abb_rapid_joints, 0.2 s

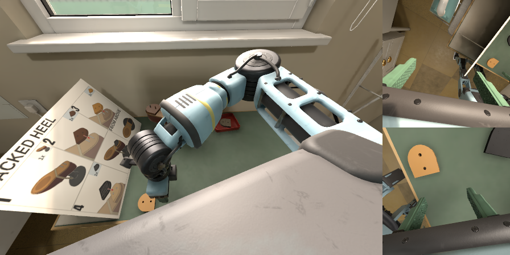R joints 110 11 -105 122 -92 76 37, 284 0 974, 0 0 -100, 95 -30 0, 76. L joints 6 120 32 115 -54 95 -143, 334 370 1243, 0 0 -100, 0 -100 0, 110. Torso joints 491. Base. Head -21 48. Camera 122 -28 1413, 63 -24 -74, -36 -93 0
T_ROB_R: MoveAbsJ [109.9,11.3,-104.6,121.7,-91.8,75.7,37.4], vmax, fine, tool0;
T_ROB_R: g_MoveTo 75.7;
T_ROB_L: MoveAbsJ [5.6,119.6,31.5,114.9,-54.2,95.4,-143.0], vmax, fine, tool0;
T_ROB_L: g_MoveTo 110.0;
Set_torso [491.1];
Set_base [0.0,0.0,0.0];
Set_head [-21.0,47.9];

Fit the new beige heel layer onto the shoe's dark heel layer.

T_ROB_R: MoveAbsJ [108.4,2.5,-103.2,115.6,-91.2,76.5,39.2], vmax, fine, tool0;
T_ROB_L: MoveAbsJ [5.7,119.5,31.5,114.9,-54.2,95.4,-143.0], vmax, fine, tool0;
Set_base [-0.1,0.0,0.0];
Set_head [-20.9,47.9];
